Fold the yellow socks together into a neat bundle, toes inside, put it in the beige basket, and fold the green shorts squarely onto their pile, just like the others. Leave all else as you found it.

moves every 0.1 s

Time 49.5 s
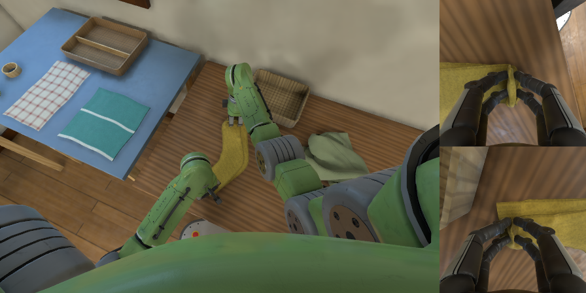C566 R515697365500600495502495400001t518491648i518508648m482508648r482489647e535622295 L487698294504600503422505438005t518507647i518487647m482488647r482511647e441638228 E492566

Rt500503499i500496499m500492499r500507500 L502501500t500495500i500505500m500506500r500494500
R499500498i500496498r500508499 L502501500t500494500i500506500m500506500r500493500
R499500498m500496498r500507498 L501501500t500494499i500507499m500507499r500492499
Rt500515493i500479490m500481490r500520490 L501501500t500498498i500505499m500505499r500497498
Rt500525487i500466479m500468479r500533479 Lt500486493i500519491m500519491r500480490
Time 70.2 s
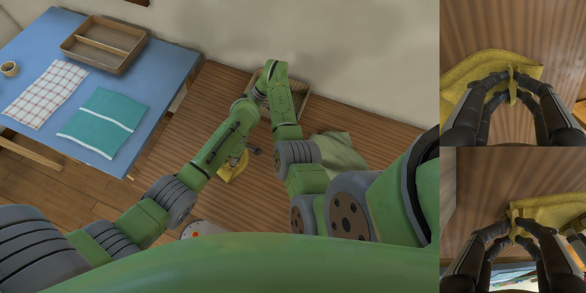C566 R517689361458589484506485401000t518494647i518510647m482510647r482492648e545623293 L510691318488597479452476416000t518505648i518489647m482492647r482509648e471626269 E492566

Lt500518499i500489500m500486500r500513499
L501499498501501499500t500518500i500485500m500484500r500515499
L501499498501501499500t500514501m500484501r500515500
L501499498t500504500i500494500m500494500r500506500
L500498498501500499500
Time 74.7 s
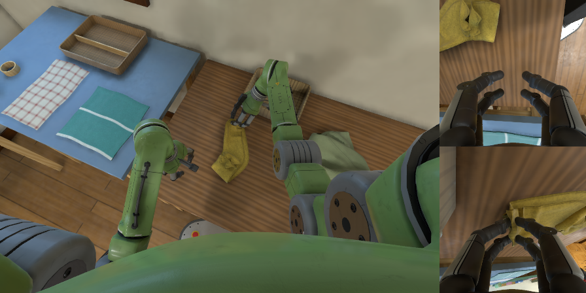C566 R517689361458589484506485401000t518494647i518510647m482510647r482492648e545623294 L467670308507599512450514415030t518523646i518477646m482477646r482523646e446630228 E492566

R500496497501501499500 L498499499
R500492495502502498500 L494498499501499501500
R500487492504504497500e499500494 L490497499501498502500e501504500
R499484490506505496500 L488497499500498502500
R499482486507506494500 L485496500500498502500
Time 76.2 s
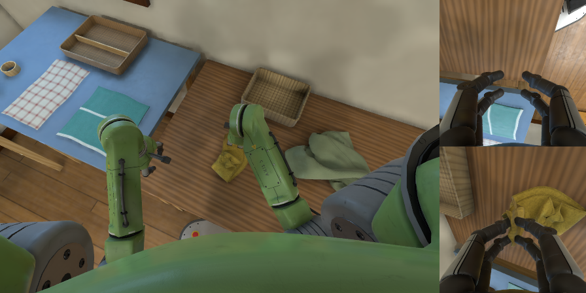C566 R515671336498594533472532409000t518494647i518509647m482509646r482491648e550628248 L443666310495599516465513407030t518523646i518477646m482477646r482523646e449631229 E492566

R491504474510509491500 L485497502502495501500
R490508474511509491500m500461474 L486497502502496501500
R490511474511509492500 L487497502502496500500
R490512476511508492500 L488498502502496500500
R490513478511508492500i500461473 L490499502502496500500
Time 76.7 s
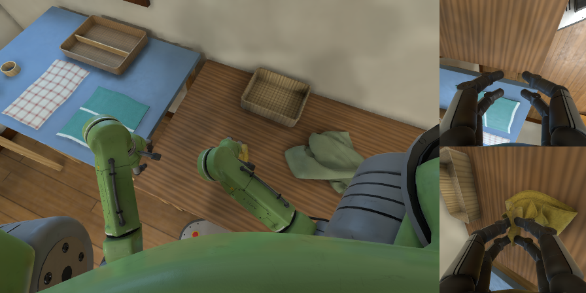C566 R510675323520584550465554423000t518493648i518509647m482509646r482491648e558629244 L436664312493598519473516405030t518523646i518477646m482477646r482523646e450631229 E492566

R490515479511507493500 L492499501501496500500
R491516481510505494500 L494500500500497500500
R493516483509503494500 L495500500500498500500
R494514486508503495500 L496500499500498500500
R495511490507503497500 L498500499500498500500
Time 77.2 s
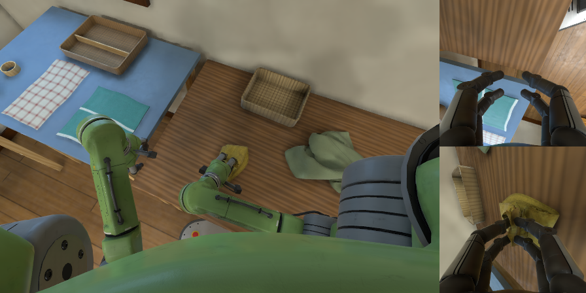C566 R506683313534570562467571438000t518493648i518509646m482508646r482491648e557632249 L432664312493598519478517404030t518523646i518477646m482477646r482523646e451631230 E492566

R496508493505502498500 L499500499
R498505497
hold
hold
R501499499
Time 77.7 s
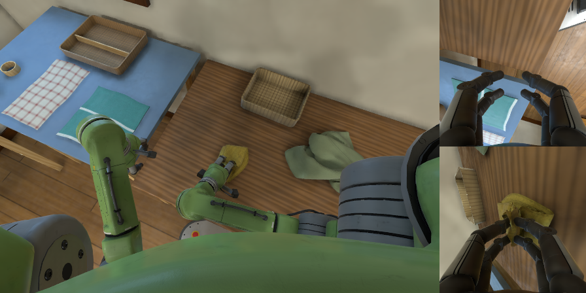C566 R505685312537567565467574442000t518493648i518509646m482508646r482491648e556633251 L432664312492598519479517404030t518523646i518477646m482477646r482523646e451631230 E492566

hold
R499500496
R497502493501500499500
R497503491502500498500
R497503491503500498500
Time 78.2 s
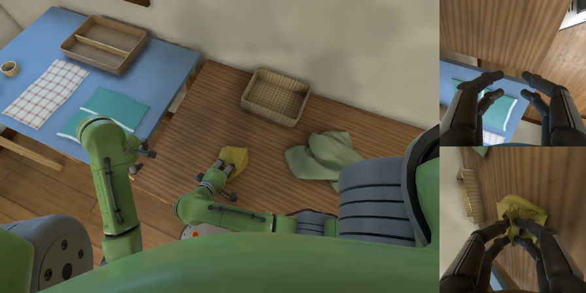C566 R504686309538565566468576443000t518493648i518509646m482508646r482491648e555633251 L432664312492598519479517404030t518523646i518477646m482477646r482523646e451631230 E492566

R496504491503500499500
R496506491502500499500
R497506492502500499500
R498505494
R499504497
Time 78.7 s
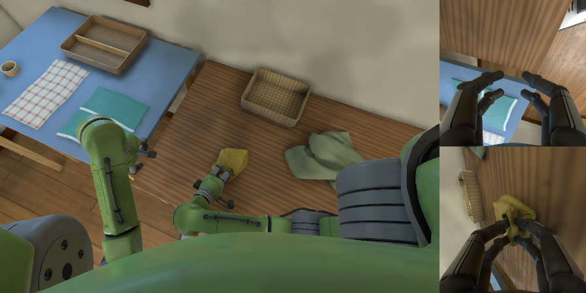C566 R503688306539562568470579446000t518493648i518509646m482508646r482491648e553634252 L432664312492598519479517404030t518523646i518477646m482477646r482523646e451631230 E492566

hold
hold
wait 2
R500499499501500499500t501522488i500470483m500471483r500534479
Rt501486504i500507504m500508504r500496501
Rt501447504i500551505m500551505r500449503
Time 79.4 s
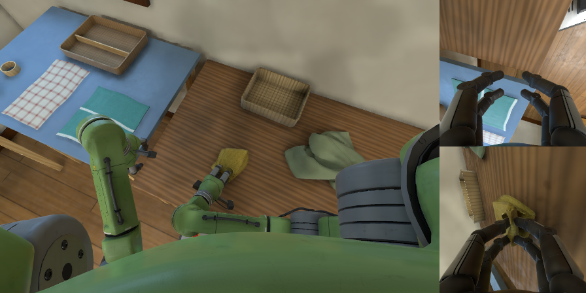C566 R503689305539561569470579447001t518492648i518509647m482509647r482490649e553634252 L432664312492598519479517404030t518523646i518477646m482477646r482523646e451631230 E492566

Rt501442501i500561500m500565500r500436497
Rt500451495i500559495m500560494r500439493
R501501499t500473492i500540491m500534492r500470492
R502505498499501500500t500487496i500539490m500534491r500490497
Ri500542486m500537488r500499500
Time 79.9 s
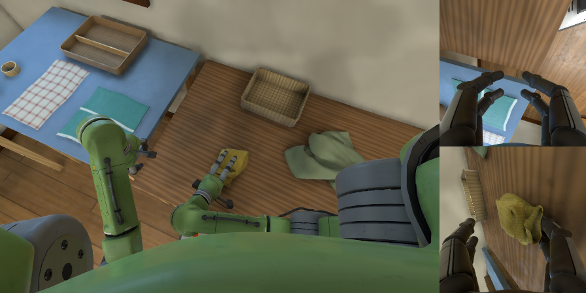C566 R502687306539561570470580447106t518426646i518548653m482551652r482425646e552634253 L432664312492598519479517404030t518523646i518477646m482477646r482523646e450631230 E492566

Ri500546483m500540486
Ri500549480m500543483
Rt500501500i500552477m500546480
R503510498i500553474m500548478
Rt500501500i500555471m500550475
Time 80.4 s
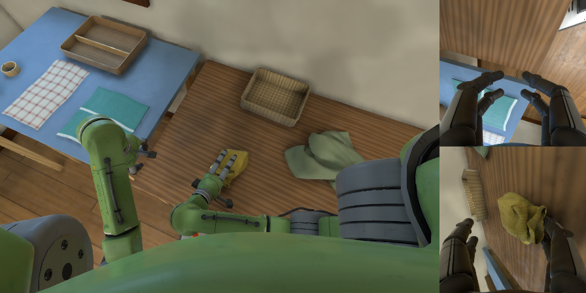C566 R502686306539561569470579447113t518425646i518554652m482556652r482425646e552633253 L432664312492598519479517404030t518523646i518477646m482477646r482523646e450631231 E492566

R503512497i500556468m500551472
R502513496m500552470
R502514495i500553469m500552468
R502515494
R502515494m500551468
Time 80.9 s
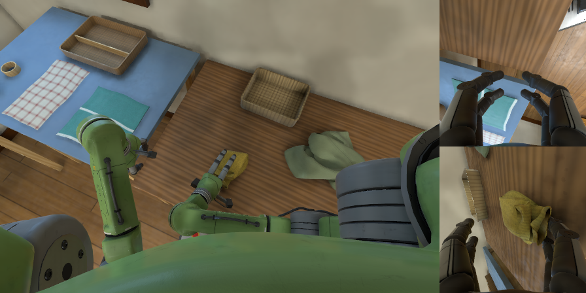C566 R501685306538561569469579447119t518426646i518561650m482561652r482425646e552633253 L432664312492598519479517404030t518523646i518477646m482477646r482523646e450631231 E492566

R499500501500500500500t500502500i500548471m500548470r500503500
Rm500546471
Rm500535475
Ri500530479m500524481
Ri500527482m500519484
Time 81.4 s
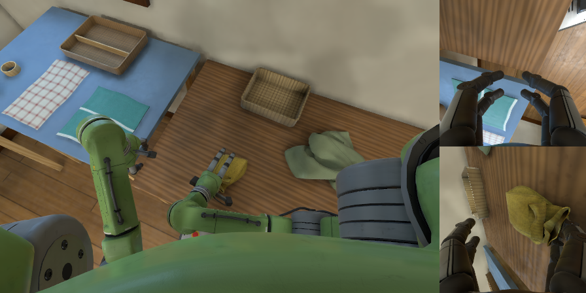C566 R500682307537562569469578446126t518428646i518582641m482582645r482429647e552633252 L432664312492598519479517404030t518523646i518477646m482477646r482523646e450631230 E492566

Ri500524484m500515486
R503510497i500523485m500510488 L499501500
R503509498i500522486m500506490
R504507499i500521487m500503494
R504506500i500521487m500498500
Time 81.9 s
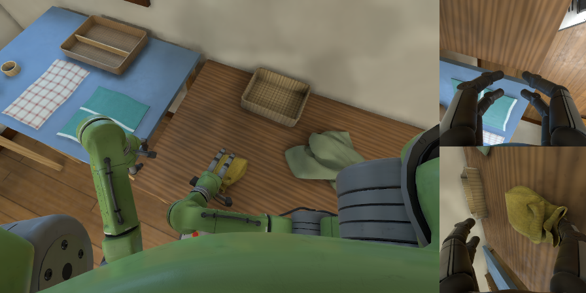C566 R500682307537563568468578445126t518428646i518579644m482585637r482428647e553632253 L432664312492598519479517404030t518523646i518477646m482477646r482523646e451631230 E492566

R504505500i500519488m500491507
R504504500i500518489m500490508
Ri500516490m500489508
R503503499i500514492m500493505
R503502499i500512493
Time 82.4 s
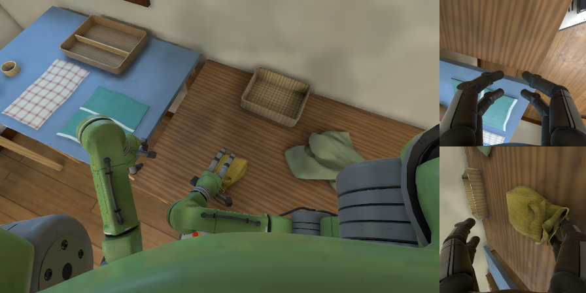C566 R501682307537562569468578446126t518428646i518581643m482575645r482428647e553632252 L432664312492598519479517404030t518523646i518477646m482477646r482523646e451631230 E492566

Ri500510494
Ri500507496
Ri500505497
Ri500503498
R502502499i500501500
R502500499i500500501
R502496499i500498501
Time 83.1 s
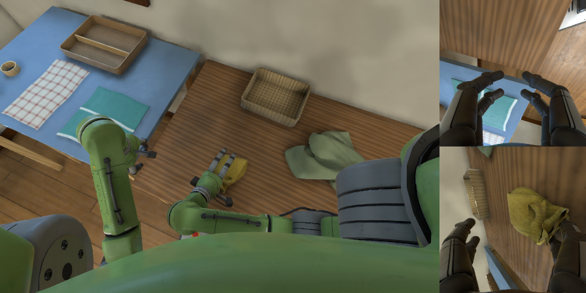C566 R501681306538562569469579447126t518428646i518582643m482573646r482428647e553632252 L432664312492598519479517404030t518523646i518477646m482477646r482523646e451631230 E492566

R501492498i500496502
R500489498i500493502
R500487498i500493503
R500487499i500494502
R501488499
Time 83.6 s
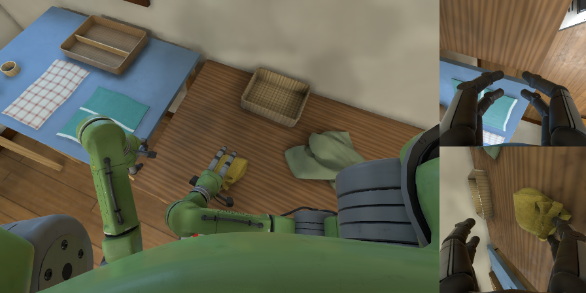C566 R501675306538561569469579447126t518428646i518573646m482573646r482428646e554630252 L432664312492598519479517404030t518523646i518477646m482477646r482523646e451631230 E492566

R501489499499502502500
R502490499496505506500
R503490500495507509500
R503490501494507510500
R503491501494507510500
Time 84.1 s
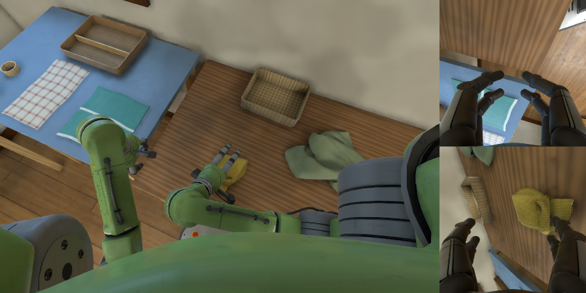C566 R502670306536570562456571445126t518428646i518572646m482573646r482428646e555629251 L432664312492598519479517404030t518523646i518477646m482477646r482523646e451631230 E492566

R503492501494507510500
R503493501494508510500
R504495502495508509500
R504496502495508510500
R503498501494509510500
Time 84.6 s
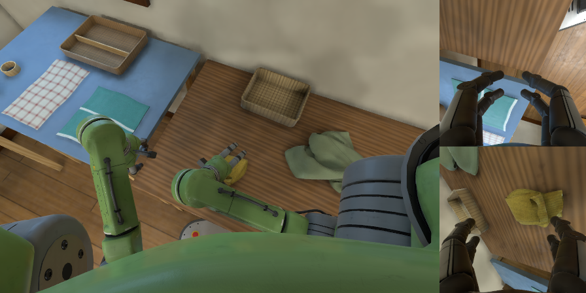C566 R504667306528583547434553446126t518428646i518572646m482573646r482428646e557628249 L432664312492598519479517404030t518523646i518477646m482477646r482523646e451631230 E492566

R503499502493511510500
R503499502493512510500
R503500502493513510500
R502501502493513509500
R503501503493513509500
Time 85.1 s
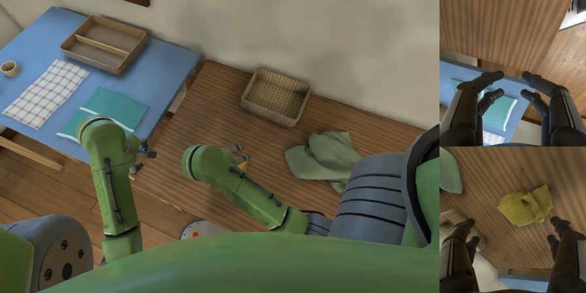C566 R505668307521593530415533458126t518428646i518572646m482573646r482428646e555629248 L432664312492598519479517404030t518523646i518477646m482477646r482523646e451631230 E492566

R503502503493513510500
R503503502494512509500
R503503501494510508500
R502503501495508506500
R501503501497506504500
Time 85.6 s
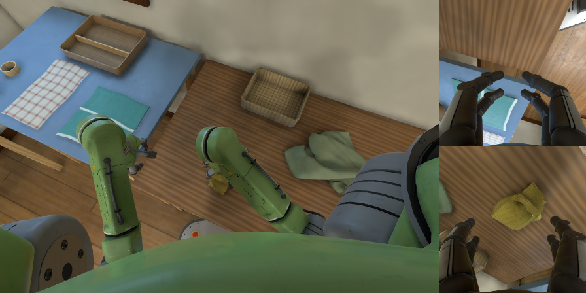C566 R506670308512598516405516472126t518428646i518572646m482573646r482428646e553631248 L432664312492598519479517404030t518523646i518477646m482477646r482523646e451631230 E492566

R501501500499504502500
R501500500
R501500500500500500500
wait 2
R500500499
R500500499500501501500t500498500i500502500m500501500r500498500
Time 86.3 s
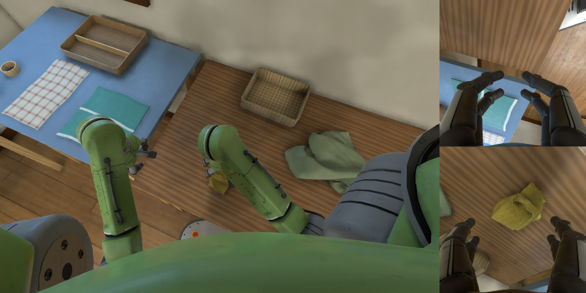C566 R506670308511598515404515474126t518428646i518572646m482573646r482428646e552631248 L432664312492598519479517404030t518523646i518477646m482477646r482523646e451631230 E492566

R500500500499503501500
R501501500499507502500m500501500r500498500
R501502501498512503500
R502503501498515504500
R502505502498516504500
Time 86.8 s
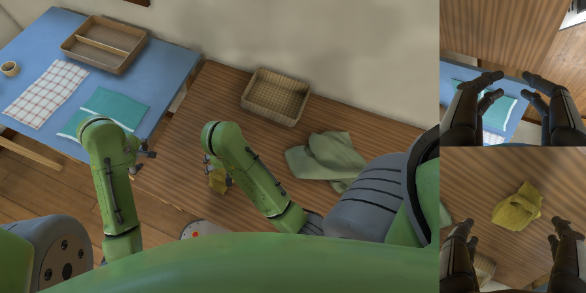C566 R506671308509599512401511487126t518426646i518574646m482574646r482426646e551632248 L432664312492598519479517404030t518523646i518477646m482477646r482523646e451631230 E492566

R502506501498516504500
R502508501497517504500
R501508501497517504500
R501509501498517504500
R501509501498516504500
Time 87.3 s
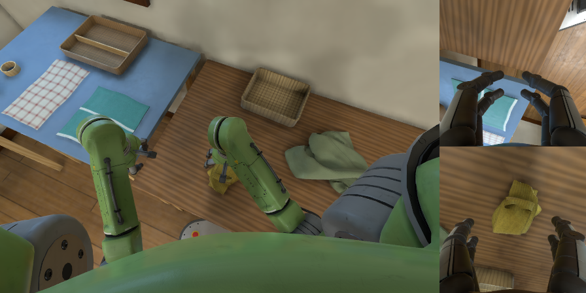C566 R507675309504600505402503521126t518426646i518574646m482574646r482426646e550635249 L432664312492598519479517404030t518523646i518477646m482477646r482523646e451631230 E492566

R501510501498515503500
R502511501499514502500
R501513500499512502500
R501514500498511502500
R501512500499509501500
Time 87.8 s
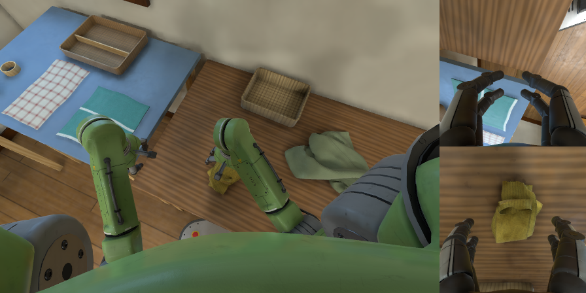C566 R507682310500600501410500544126t518426646i518574646m482574646r482426646e550638248 L432664312492598519479517404030t518523646i518477646m482477646r482523646e451631230 E492566

R501509500500506500500
R500504499500503500500
hold
hold
R500500499
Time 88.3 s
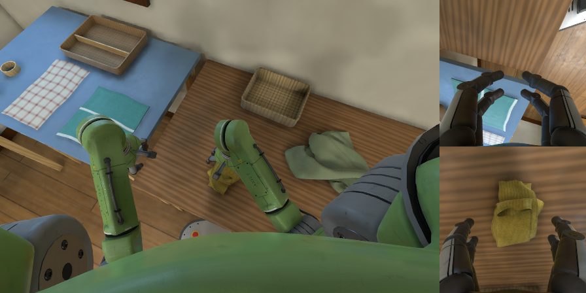C566 R507684310500600500413500550126t518426646i518574646m482574646r482426646e550639248 L432665312492598519479517404030t518523646i518477646m482477646r482523646e451631230 E492566

R500504500
R500508500
R500513500
R500517501
R500519501
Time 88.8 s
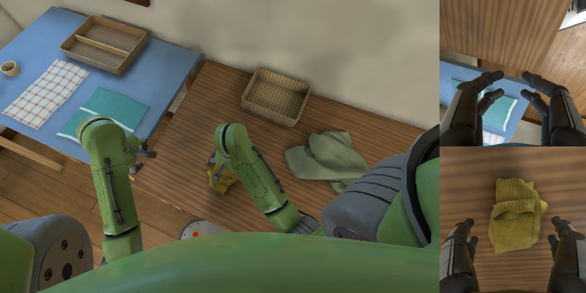C566 R507691310500600500413500549126t518426646i518574646m482574646r482426646e550640248 L432665312492598519479517404030t518523646i518477646m482477646r482523646e451631230 E492566

R500519501
R500515500
R500510500
R500505500
hold
